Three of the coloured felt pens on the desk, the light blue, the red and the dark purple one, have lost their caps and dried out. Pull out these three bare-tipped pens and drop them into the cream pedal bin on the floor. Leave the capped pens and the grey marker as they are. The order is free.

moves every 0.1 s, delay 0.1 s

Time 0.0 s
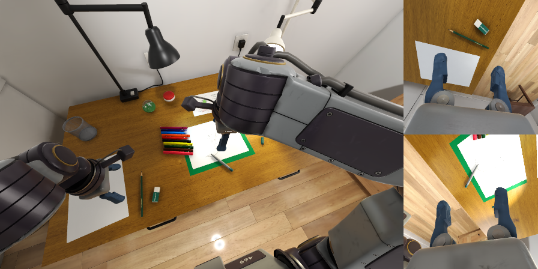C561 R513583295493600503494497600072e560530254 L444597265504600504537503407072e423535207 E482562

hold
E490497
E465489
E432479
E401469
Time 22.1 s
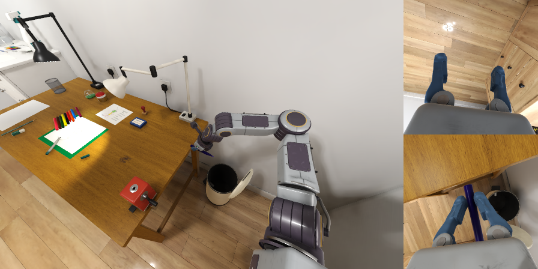C548 R492638349456586527553500585011e571576325 L437601215500600506590503456072e461539159 E440549

R512513499500502500500
R521526500500505500500
R528537503499507499500
R530547508499509499500
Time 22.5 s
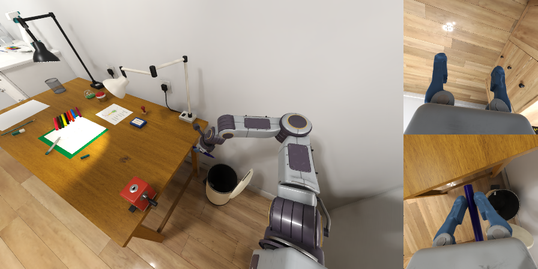C548 R495642349457586528555500584011e574580325 L437601215500600506590503456072e461539159 E440549

R529554513499510499500
R527558517499511498500
R525559520499512498500
R523558523500512499500
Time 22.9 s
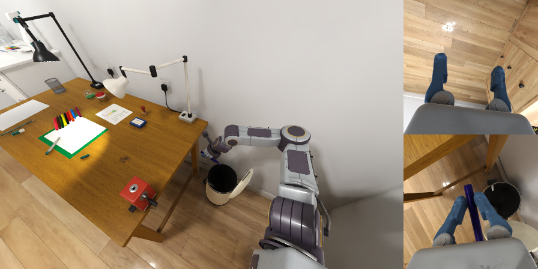C548 R505660353461587531564501577011e580592324 L437601215500600506590503456072e461539159 E440549

R521558524500512499500
R520558524500511499500
R519559523499511499500
R519559521499510500500
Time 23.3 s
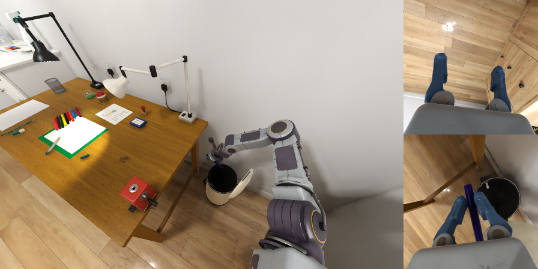C548 R513679360468588535574500567011e569588327 L437601215500600506590503456072e461539159 E440549

R519560520499510500500
R520560518500510500500
R521560515500509500500
R524559510500508499500
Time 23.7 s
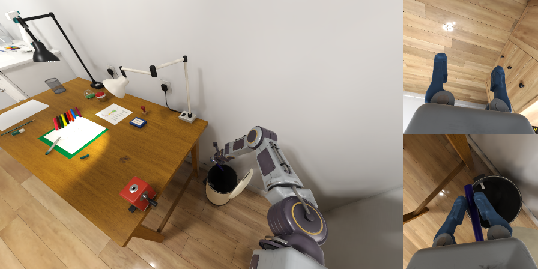C548 R521703369474589538583500556011e554599329 L437601215500600506590503456072e461539159 E440549

R525558506499507499500
R525552500499505500500
R524543496
R520531493500502501500e511540477
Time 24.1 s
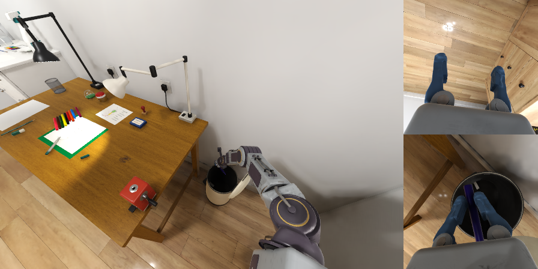C548 R529721373478589540587499549011e549621322 L437601215500600506590503456072e461539159 E440549

R515521493e511528482
R509512495e507515489
R504506497500500500500e503507495
R500502499
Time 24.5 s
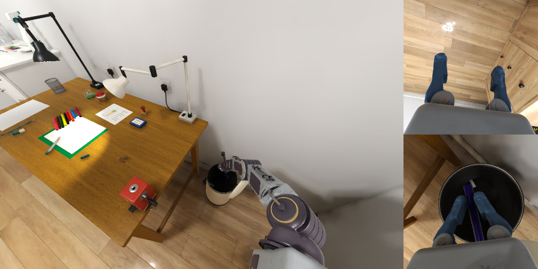C548 R536731371479589540588500547011e552632315 L437601215500600506590503456072e461539159 E440549

hold
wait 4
R499500500
hold
hold
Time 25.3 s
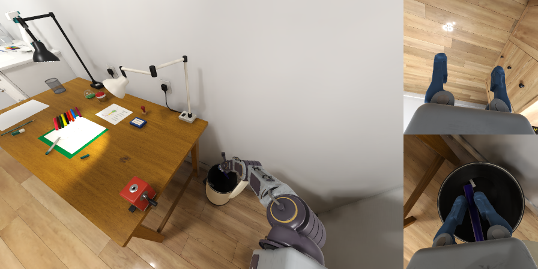C548 R536732371479589540588500547011e552632315 L437601215500600506590503456072e461539159 E440549

R500500500500500500519
hold
hold
hold
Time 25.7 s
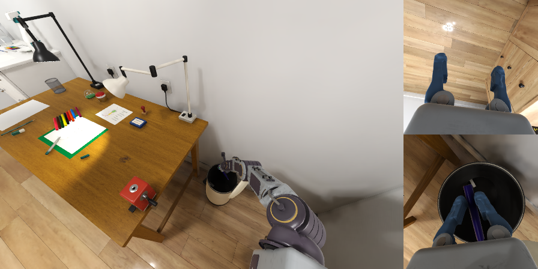C548 R536732371479589540588500547015e552632315 L437601215500600506590503456072e461539159 E440549

hold
hold
R497497501
R492491503
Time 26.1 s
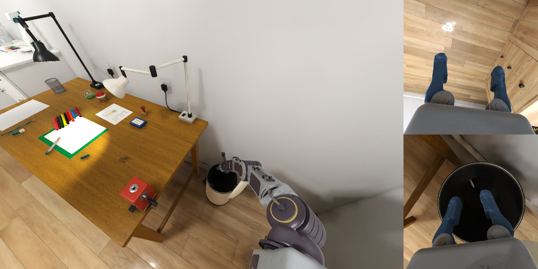C548 R536732371479589540588500547030e552632315 L437601215500600506590503456072e461539159 E440549

R485480505500500500507
R478468505500499500500
R473456503500497500514
R472448497500494500500
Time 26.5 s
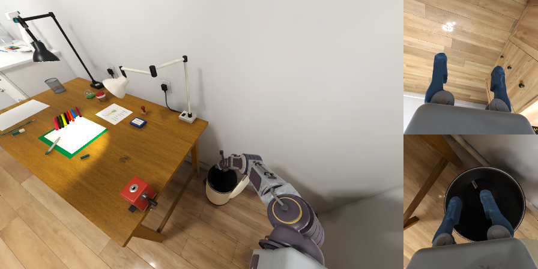C548 R531726372479589540588500547030e551624320 L437601215500600506590503456072e461539159 E440549

R473443491500492500516
R475441486500491501500
R476440483500490501508
R477441480501489501500
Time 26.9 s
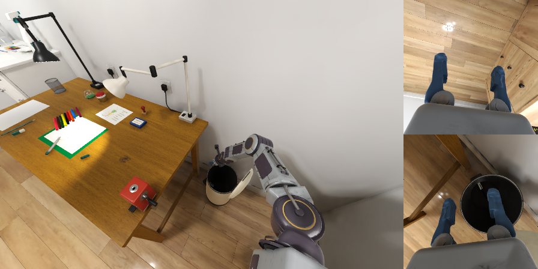C548 R522706370475589539584499554052e557604328 L437601215500600506590503456072e461539159 E440549

R478441478501489501511
R479441477500489501500
R479441477500489501508
R479441477500488501500
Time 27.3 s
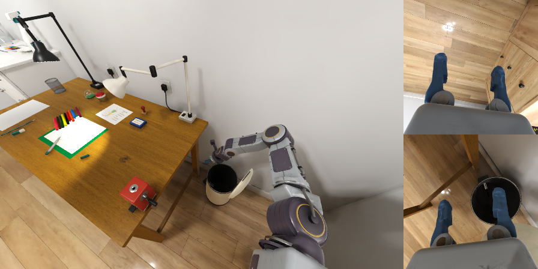C548 R515688363470588537578500563067e571594327 L437601215500600506590503456072e461539159 E440549

R478441478501488501500
R477441478501488501500
R475442480501489501500
R473443483501489501500
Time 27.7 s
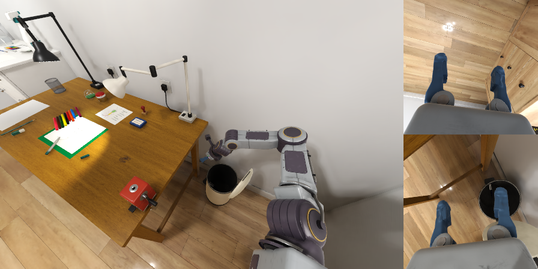C548 R507664354463587533566500575072e580593324 L437601215500600506590503456072e461539159 E440549

R472447487500490500500
R471454492500491500500
R474464497500493500500
R479475500
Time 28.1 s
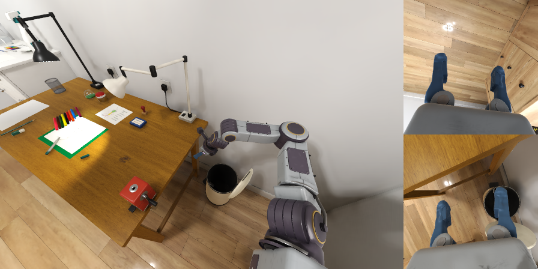C548 R497645349458586529556500583072e575587325 L437601215500600506590503456072e461539159 E440549

R486485501500498500500
R493493501500499500500
hold
hold
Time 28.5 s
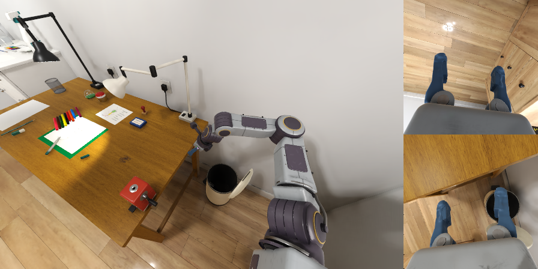C548 R491638349457586527553500585072e570582326 L437601215500600506590503456072e461539159 E440549

hold
B501501500
B504502499
B508504498
R499500500 B513506497
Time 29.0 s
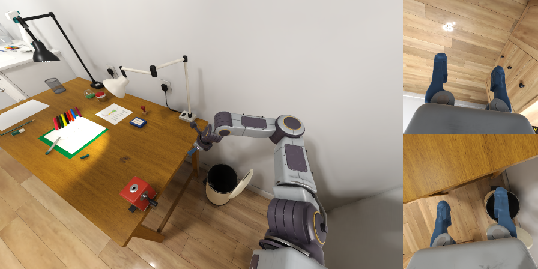C548 R491638349457586527553500585072e570582326 L437601215500600506590503456072e461539159 E440549

B517508497
B521511496
B525513494
B530515493
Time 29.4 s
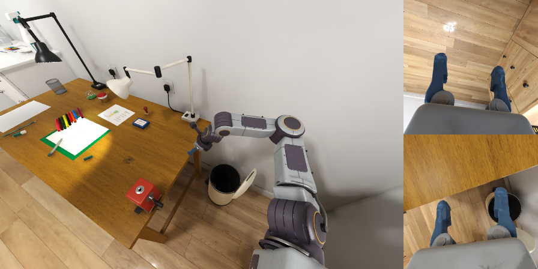C548 R491638349457586527553500585072e570582326 L437601215500600506590503456072e461539159 E440549

B534516493
B537518492
B540520491
B544522490
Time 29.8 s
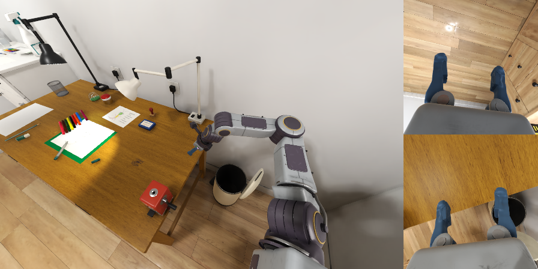C548 R491638349457586527553500585072e570582326 L437601215500600506590503456072e461539159 E440549

B547523490
B550525489
B553526489
B556528488
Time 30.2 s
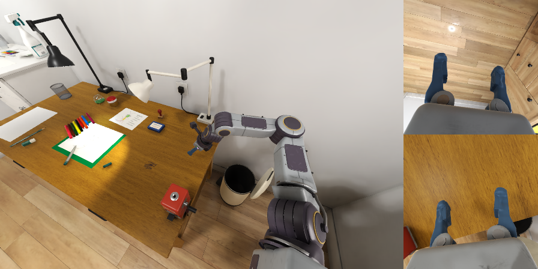C548 R491638349457586527553500585072e570582326 L437601215500600506590503456072e461539159 E440549

B559529487
B561530487
B563530487
B564531486
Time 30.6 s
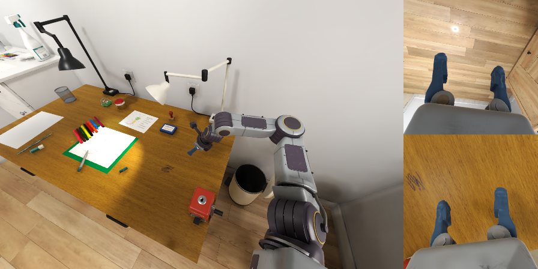C548 R491638349457586527553500585072e570582326 L437601215500600506590503456072e461539159 E440549

B566532485
B567533485
B568533486
B568533486
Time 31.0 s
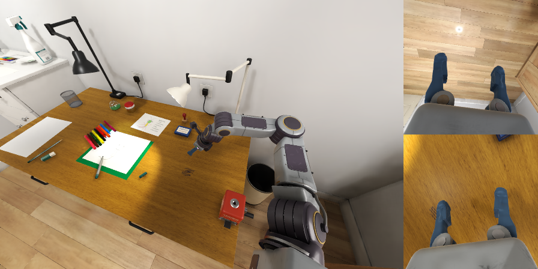C548 R491638349457586527553500585072e570582326 L437601215500600506590503456072e461539159 E440549

B568533485
B569534485
B569534485
B568533485
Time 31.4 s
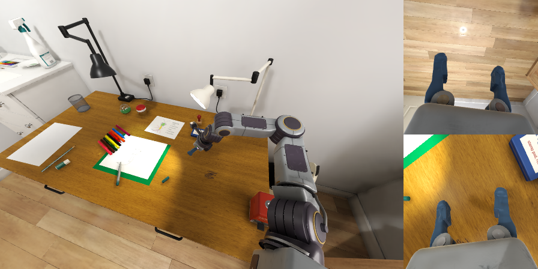C548 R491638349457586527553500585072e567582326 L437601215500600506590503456072e456539160 E440549

B567532485
B566532486
B565532486
B563531486
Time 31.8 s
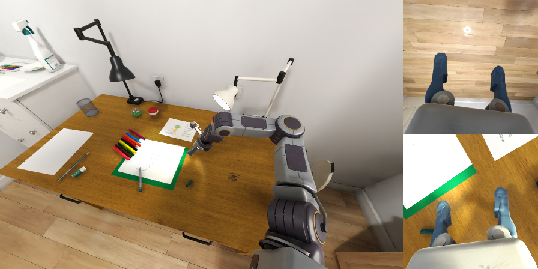C548 R491638349457586527553500585072e570582326 L437601215500600506590503456072e461539159 E440549

B561530487
B559529487
B557528488
B555527488
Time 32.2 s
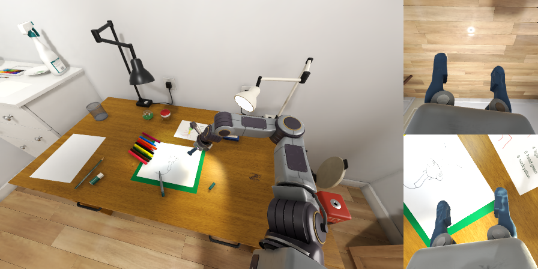C548 R491638349457586527553500585072e567582326 L437601215500600506590503456072e457539160 E440549

B552525489
B548524489
B545522490
B542521491
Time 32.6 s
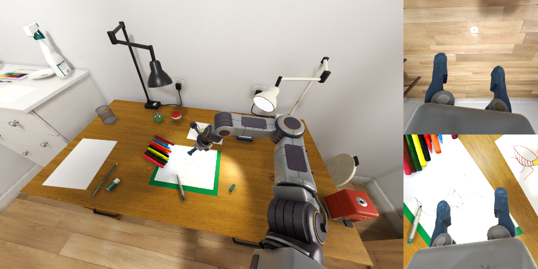C548 R491638349457586527553500585072e570582326 L437601215500600506590503456072e461539159 E440549

B538519492
B534517493
B530515493
B527513494
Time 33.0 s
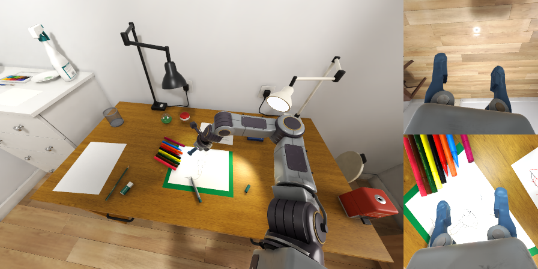C548 R491638349457586527553500585072e569582326 L437600215500600506590503456072e459539159 E440549

B523511495
B518509496
B514507497
B510505498
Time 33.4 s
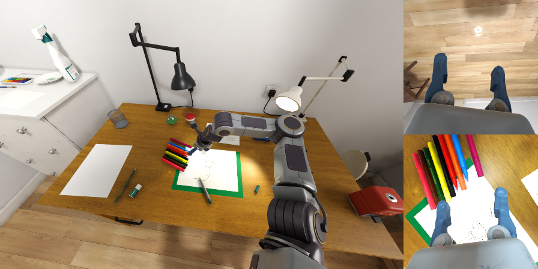C548 R491638349457586527553500585072e570582326 L437601215500600506590503456072e460539159 E440549

B505503499
hold
hold
hold
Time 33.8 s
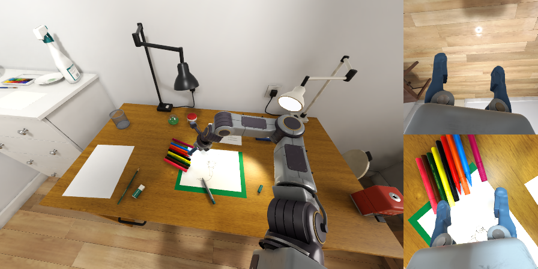C548 R491638349457586527553500585072e570582326 L437601215500600506590503456072e461539159 E440549

hold
hold
hold
R498501496498499502500
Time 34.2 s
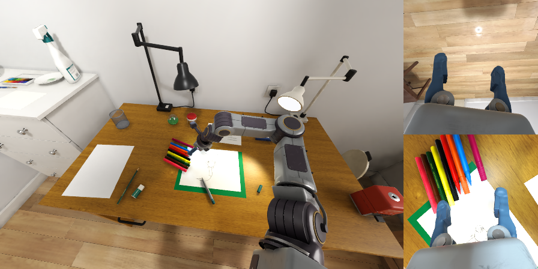C548 R491638349457586527553500585072e570582326 L437601215500600506590503456072e461539159 E440549

R495502493495498503500
R491505488492497506500
R489507486489496508500
R489509485488496509500
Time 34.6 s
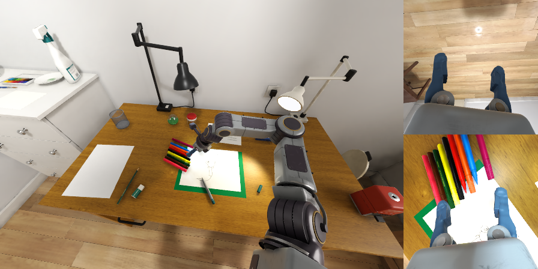C548 R489639346452585521551508586072e571583326 L437601215500600506590503456072e461539159 E440549

R491510486488495509500
R493511488491496507500
R495511491494498505500
R497508495
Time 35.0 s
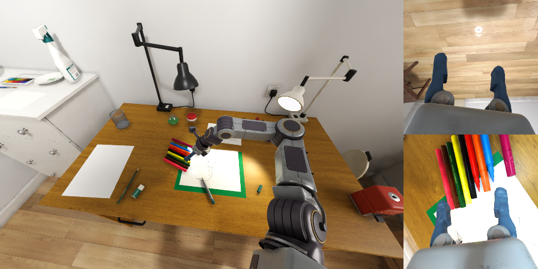C548 R486642342444582508545522586072e573586326 L437601215500600506590503456072e461539159 E440549

hold
hold
hold
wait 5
R498506500499500500500
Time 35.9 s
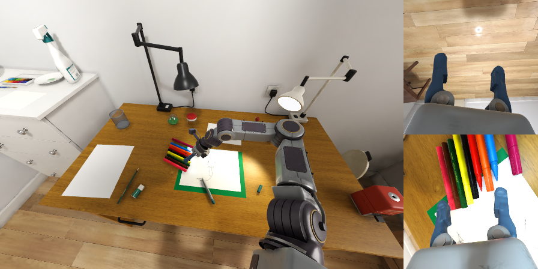C548 R485644341442581506544526586072e573587326 L437601215500600506590503456072e461539159 E440549

R496511500
R494514501
R493513502
R491508505
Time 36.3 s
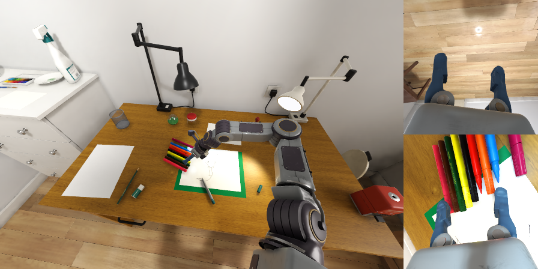C548 R484648341442581505544526586072e571586326 L437601215500600506590503456072e461539159 E440549

R489504506
R486500508
R485500509
R482499511
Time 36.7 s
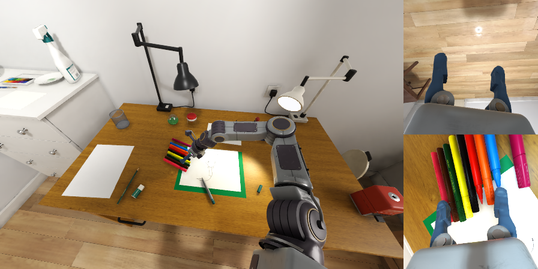C548 R480649343442582505544526586072e566585327 L437601215500600506590503456072e461539159 E440549

R479500512
R477500513
R476500513
R478499513
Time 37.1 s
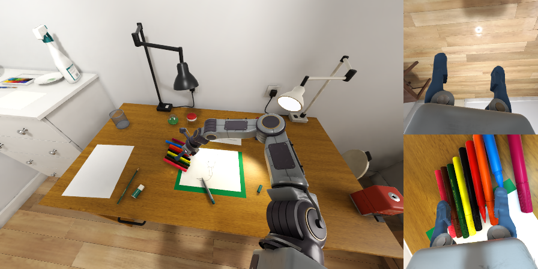C548 R472650347442582505544526586072e558583328 L437601215500600506590503456072e461539159 E440549

R481498512500500500495
R487491511
R490486512502501499471
R486485522507501497500
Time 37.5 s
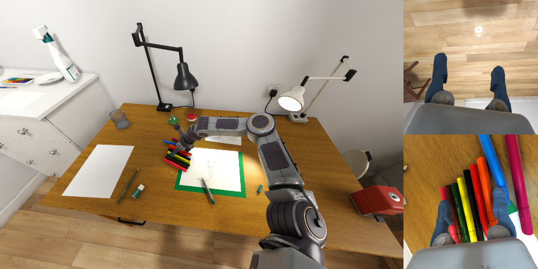C548 R466648352442582504544527586064e550581328 L437601215500600506590503456072e461539159 E440549

R478490534513500494468
R469499542516500492500
R466506542516500491500
R469508532512500494500
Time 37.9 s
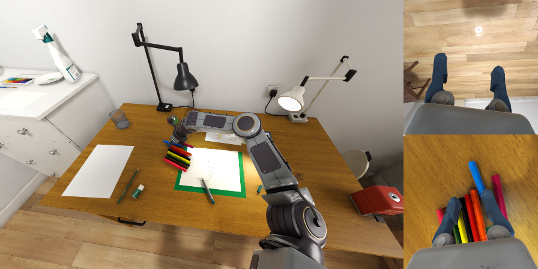C548 R458645364449584516546511588030e538579325 L437601215500600506590503456072e461539159 E440549

R476507521508500496500
R485505510
hold
hold
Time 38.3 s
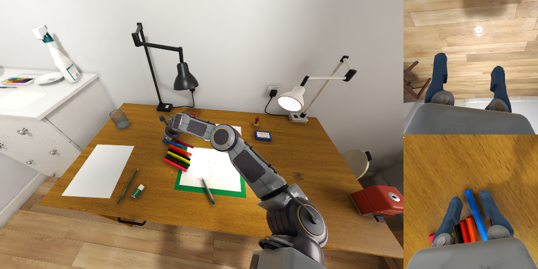C548 R450648371453585523546501589028e520585319 L437601215500600506590503456072e461539159 E440549

R500500501
hold
hold
R500501499501498501500
R501502498501496501500
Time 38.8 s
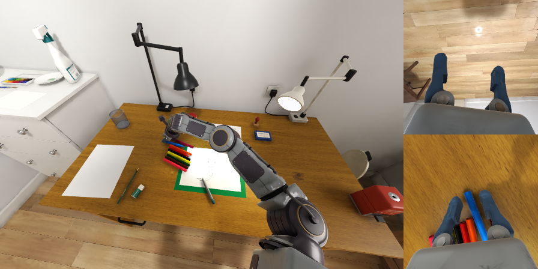C548 R450648371453585524546501589028e519585319 L437601215500600506590503456072e461539159 E440549

R501502498501494500500
R501503498501493500500
R500503498500492500500
R500504499500492500500
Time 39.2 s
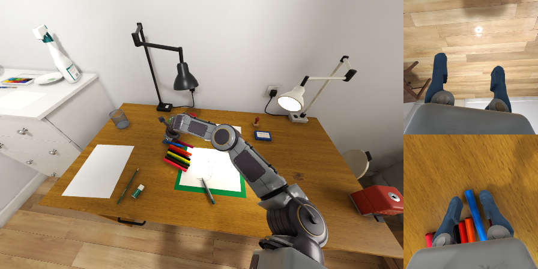C548 R450649370451584522539500592028e521585320 L437601215500600506590503456072e461539159 E440549

R500506499500494500500
R500508499500496500500
R500509499
R500508500
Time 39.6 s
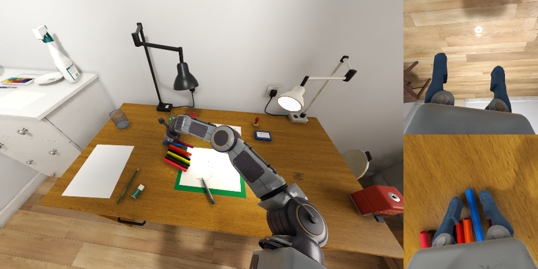C548 R450651370449584518533500595028e521587320 L437601215500600506590503456072e461539159 E440549

hold
R500503500
hold
hold
R500501500501500500472
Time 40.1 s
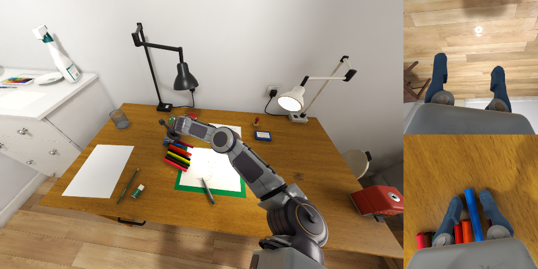C548 R450653370449584518532500595028e521588320 L437601215500600506590503456072e461539159 E440549

hold
hold
R500501501500500500500
hold
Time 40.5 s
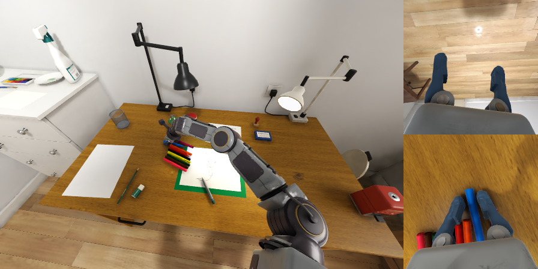C548 R450653370449584518532499595020e521588320 L437601215500600506590503456072e461539159 E440549

hold
hold
hold
hold
